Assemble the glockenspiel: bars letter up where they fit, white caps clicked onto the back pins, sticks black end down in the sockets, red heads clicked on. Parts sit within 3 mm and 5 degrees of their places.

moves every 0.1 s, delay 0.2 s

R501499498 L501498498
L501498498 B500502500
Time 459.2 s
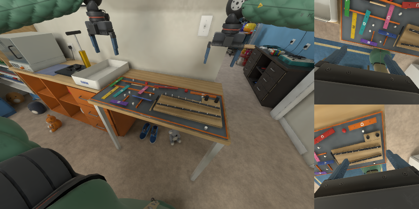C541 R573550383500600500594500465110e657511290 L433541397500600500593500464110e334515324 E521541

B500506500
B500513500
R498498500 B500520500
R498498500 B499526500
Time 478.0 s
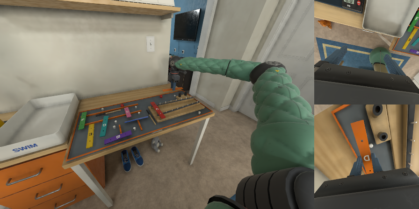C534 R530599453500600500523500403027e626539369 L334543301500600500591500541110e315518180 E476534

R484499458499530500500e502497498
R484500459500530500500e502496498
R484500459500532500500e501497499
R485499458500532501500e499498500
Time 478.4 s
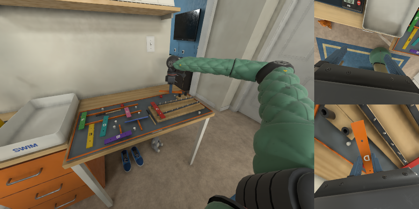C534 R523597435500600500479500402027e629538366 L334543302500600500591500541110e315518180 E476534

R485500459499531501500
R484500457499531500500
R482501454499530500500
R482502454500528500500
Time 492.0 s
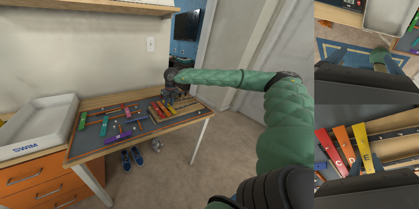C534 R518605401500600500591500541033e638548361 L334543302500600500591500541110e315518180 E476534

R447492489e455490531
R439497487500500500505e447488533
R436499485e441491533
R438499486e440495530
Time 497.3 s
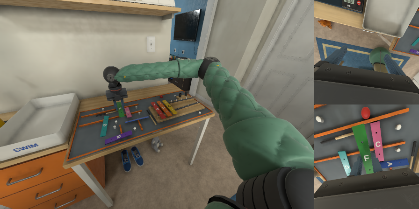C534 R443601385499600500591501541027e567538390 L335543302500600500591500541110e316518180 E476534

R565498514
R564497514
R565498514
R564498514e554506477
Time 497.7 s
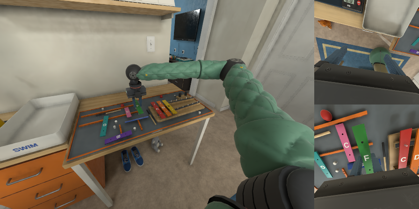C534 R470600392499600500591501541027e593539385 L334543301500600500591500541110e316518180 E476534

R565497514e550505475
R564496515500500499500e550506473
R564497514e546509472
R564499514e545510470
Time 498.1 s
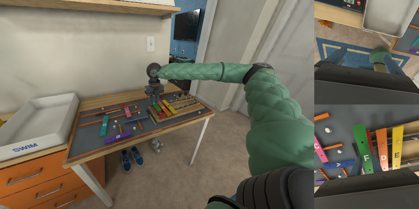C534 R496599398499600500591501541027e618542374 L334543302500600500591500541110e315518180 E476534

R560500513e539509471
R550504511
R535508508
R517505504
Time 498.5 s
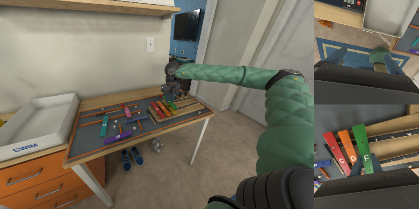C534 R522599404499600500591500541027e638546361 L334543302500600500591500541110e315518180 E476534

R506501501
hold
hold
hold
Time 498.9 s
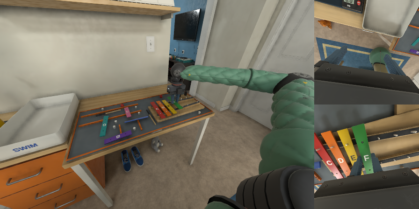C534 R528602406500600500591500541027e644548356 L334543302500600500591500541110e315518180 E476534

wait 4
R500499499
R500500499
R500502500
R500503500
R500504499
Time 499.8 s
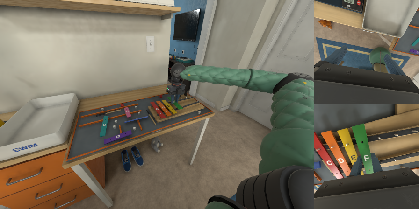C534 R528602406500600500591500541027e644548356 L334543302500600500591500541110e315518180 E476534

R501504499
R501505500
R500506500
R500505499
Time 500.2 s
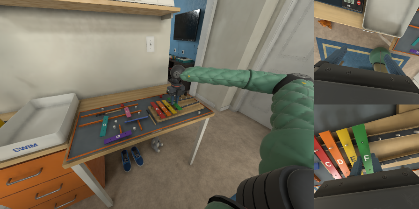C534 R528604406500600500591500541027e644549356 L334543302500600500591500541110e315518180 E476534

R500505500
R501503500
R501501500
hold
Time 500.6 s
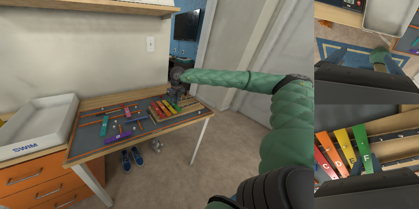C534 R528607406500600500591500541027e644550356 L334543302500600500591500541110e315518180 E476534

hold
R501499499
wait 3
R500499499500500500510
R500499500500500500506
hold
hold
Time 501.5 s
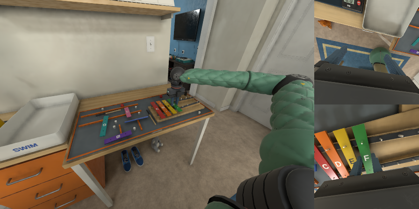C534 R528607406500600500591500541027e644550356 L334543302500600500591500541110e315518180 E476534

R501496499
R500490499
R495484497
R484482493
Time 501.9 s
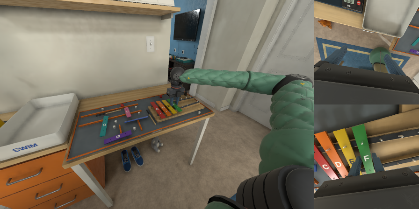C534 R528607406500600500591500541033e644550356 L334543302500600500591500541110e315518180 E476534

R470485487501501500500
R455492481501502500500e468490526
R447497478501502501505
R442499476501502501500
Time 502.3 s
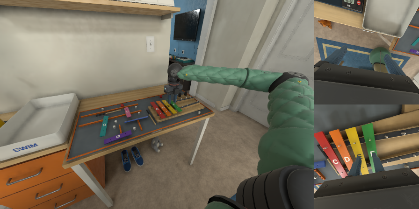C534 R521600403500600500592500540033e640548360 L334543302500600500591500541110e315518180 E476534

R443500475501503501500e452494531
R443500475501503501500e448492530
R443500476501503501500e445494529
R443500476501503501500e444496527
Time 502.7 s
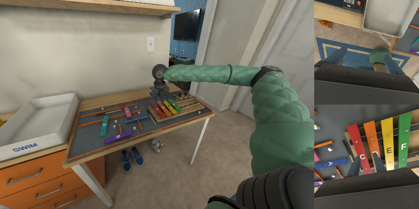C534 R498600394499600502593500537038e623544372 L334543302500600500591500541110e316518180 E476534

R444501476501503501500e442495524
R445501477501503501500e441495521
R443500476501503501500e438495519
R444500476501503501500
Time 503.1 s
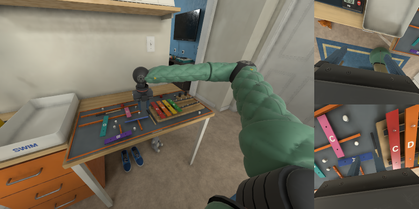C534 R474601384499600503595500533038e601541382 L334543302500600500591500541110e316518180 E476534

R444500476502503501500
R444500477
R444500476501502501500e433497507
R445501477501502501500
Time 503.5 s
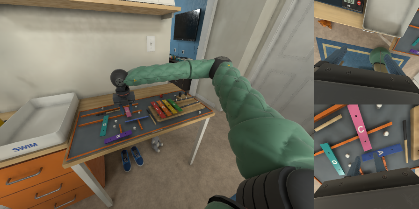C534 R450601374499600505596500528038e576538389 L334543302500600500591500541110e316518180 E476534

R451503479501502501500
R464508484
R477508490500501501500
R490504495
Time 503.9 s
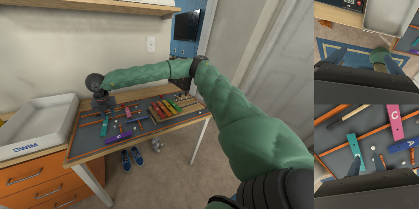C534 R428603364499600507597499525038e551537391 L334543302500600500591500541110e316518180 E476534

hold
hold
hold
hold
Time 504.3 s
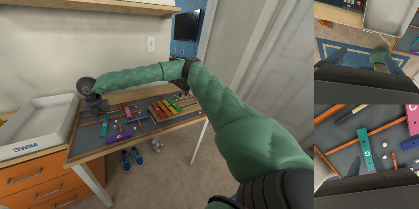C534 R421605362498600507597500524038e544538390 L335543302500600500591500541110e316518180 E476534

hold
R502499500
hold
R502499500
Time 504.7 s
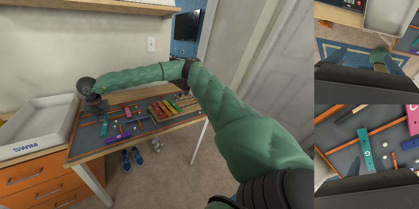C534 R421605362498600507597500524038e544539391 L335543302500600500591500541110e316518180 E476534

hold
hold
R501507499
R502515499
R502517499501501500500
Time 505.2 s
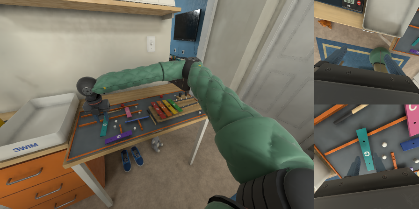C534 R421605362498600507597500525038e544539391 L335543302500600500591500541110e316518180 E476534

R501513499
R501509499
R501506500
R501503500
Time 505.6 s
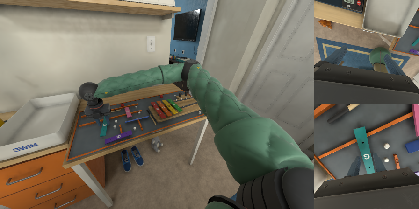C534 R421612362498600508597500524038e543542391 L335543302500600500591500541110e316518180 E476534

hold
hold
R501499499500500500462
hold
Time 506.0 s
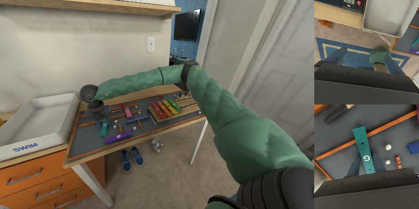C534 R421614362498600508597500524038e543543391 L335543302500600500591500541110e316518180 E476534

hold
R501498500
hold
hold
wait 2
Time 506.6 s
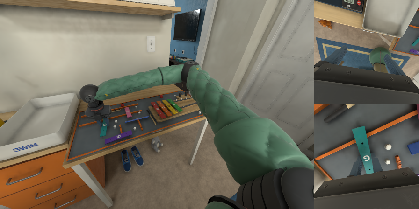C534 R421614362498600508597500524027e543543391 L335543302500600500591500541110e316518180 E476534

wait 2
R501491499e499496500
R504484500500501500500e500492499
R515479505500508500500e513492500
R529480511499516500500e526492500
R545483518499524500500
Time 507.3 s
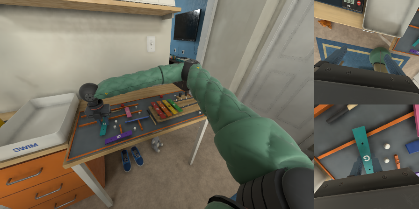C534 R422611362498600508597500523027e544541391 L335543302500600500591500541110e316518180 E476534

R553489520499530500500
R554492522499534500500
R550494520499533500500
R548495518499534500500e544498493
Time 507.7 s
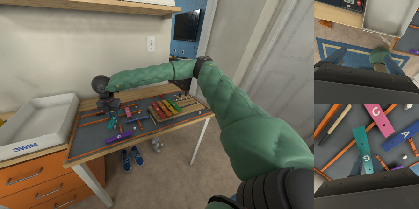C534 R438605368500600507600500491027e561538391 L335543302500600500591500541110e316518180 E476534

R546495517499534500500
R545494517499534500500
R544494517500534500500
R543495517500534501500
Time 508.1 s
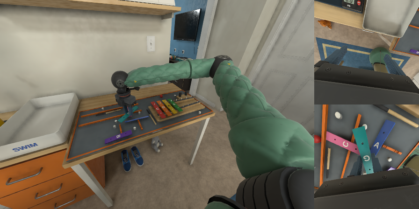C534 R458603376503600504583500445027e581536387 L334543302500600500591500541110e316518180 E476534

R541495516500534501500e537501488
R541495515499533501500e535501487
R541494515499533500500e535501486
R540495516500533500500
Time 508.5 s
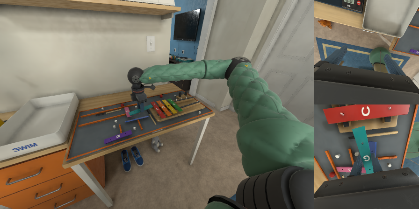C534 R475601384503600502547501412027e599537382 L334543302500600500591500541110e316518180 E476534

R541494517500534501500
R541495516500533501500
R543495516500533501500e534504481
R544495517500534500500e531503481
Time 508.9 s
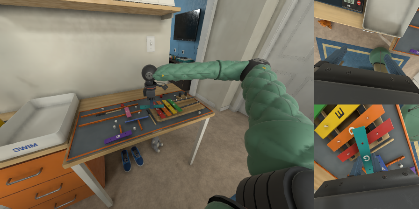C534 R492600391502600500500500400027e616538375 L334543302500600500591500541110e316518180 E476534

R545494518501534500500e533505479
R546494519501533500500e530507479
R549495520501534501500e532507476
R552496521500533501500e532509475
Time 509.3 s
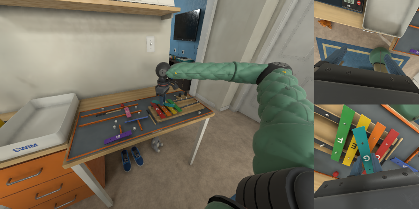C534 R509598398501600499452500412027e631540366 L334543302500600500591500541110e315518180 E476534

R554499521500531500500e530509475
R544508517501525500500
R529515512501518500500
R514512506500510500500
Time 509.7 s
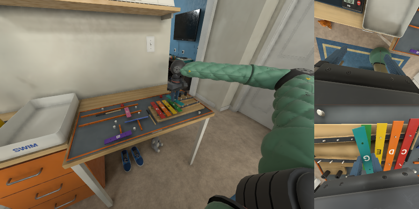C534 R530597407500600499417499444027e645544355 L334543302500600500591500541110e315518180 E476534

hold
hold
hold
hold
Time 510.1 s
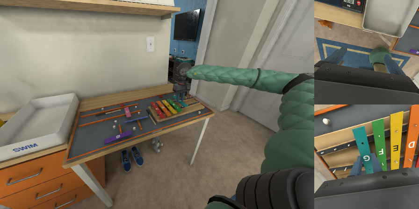C534 R538602411499600500409499459027e649547351 L334543302500600500591500541110e315518180 E476534

hold
R500498499
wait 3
R500499499
R500501499
R500502499501501500500
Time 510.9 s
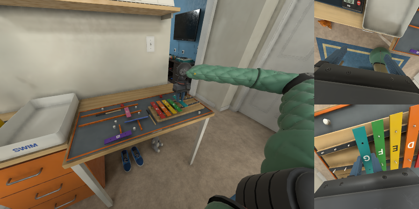C534 R538602410499600500409499459027e650547351 L334543302500600500591500541110e315518180 E476534

R500503499
R501504499500500500500
R501505499
R500505500
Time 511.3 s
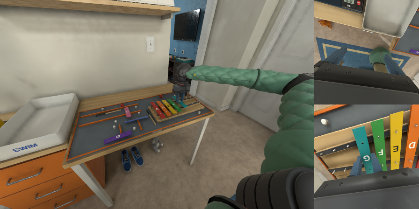C534 R538603410500600500408500460027e650547351 L334543302500600500591500541110e315518180 E476534

R500504500
R500504499
R500504499
R501503499
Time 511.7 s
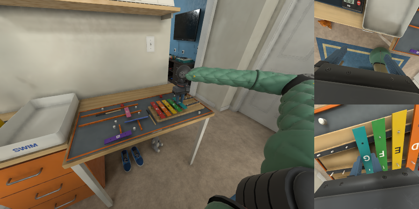C534 R538606410500600500409500459027e649548351 L334543302500600500591500541110e315518180 E476534

hold
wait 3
R500500499500500500510
R500500499500500500506
hold
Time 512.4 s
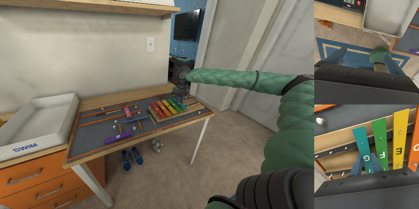C534 R538607410499600500409500459027e650548351 L334543302500600500591500541110e315518180 E476534

hold
R501494500
R501486500
R494479498
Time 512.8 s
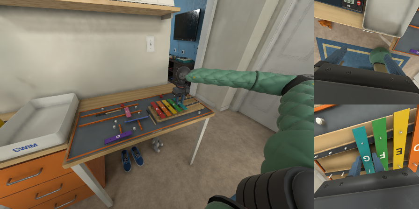C534 R538607410500600500409499459033e649548351 L334543302500600500591500541110e315518180 E476534

R483475496
R467478493499500499500e475486523
R451486490498500499500e461483533
R439495488498500499505e453485538
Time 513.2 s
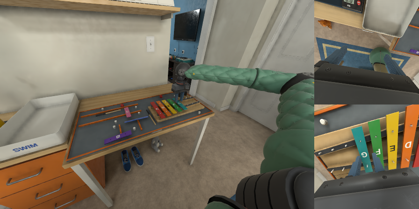C534 R534600410499600500409499459033e647546353 L334543302500600500591500541110e315518180 E476534

R437500487498500499500e448487538
R437502487497500499500e445490537
R437502487497500499500e442491535
R438503487498500499500e441493532
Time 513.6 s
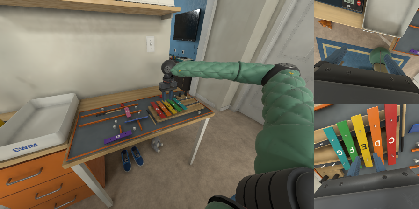C534 R512597405501600497409500460038e631540366 L334543302500600500591500541110e315518180 E476534

R436504486498500499500e438494530
R439503488497500500500e438497526
R438503488497500500500e435500524
R439503488498500500500e434501521
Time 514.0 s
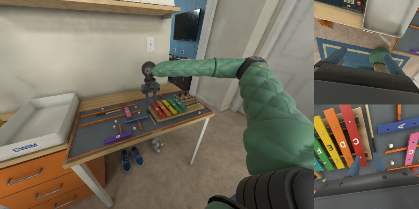C534 R485599400504600493408501460038e607536379 L334543302500600500591500541110e316518180 E476534

R441504488499500499500e437501517
R448506489499500500500e443503513
R460509491499500500500e455506509
R477509495e470508506
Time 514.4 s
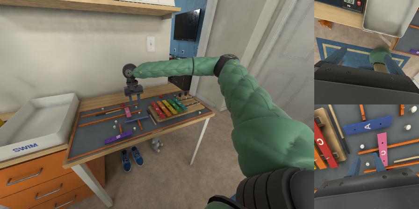C534 R459601395505599490409501460038e582535387 L334543302500600500591500541110e316518180 E476534

R491505498e485506503
hold
hold
hold
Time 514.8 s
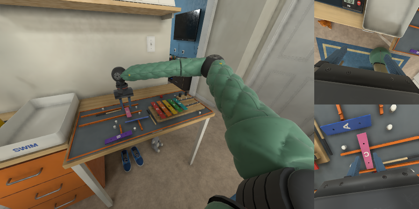C534 R447605393506599489409501460038e570536389 L335543302500600500591500541110e316518180 E476534

hold
hold
R502499500
hold
